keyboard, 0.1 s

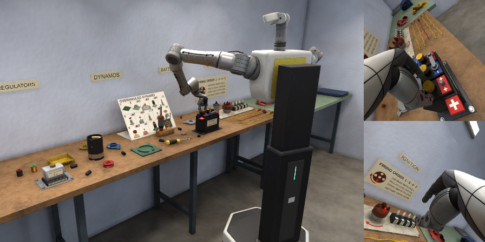R 596 446 2274, -23 72 66, -23 -70 68, 18, tips 15 26 134, 16 75 135, 7 46 79, -11 43 71. L 157 572 2073, 0 100 -2, -68 -2 -74, 18, tips 15 -27 134, 16 -75 136, 7 -47 78, -11 -44 71. Base. Camera 1538, 0 30 95, 100 -1 0

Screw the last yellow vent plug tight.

R> x1 L> d1 r1 q13
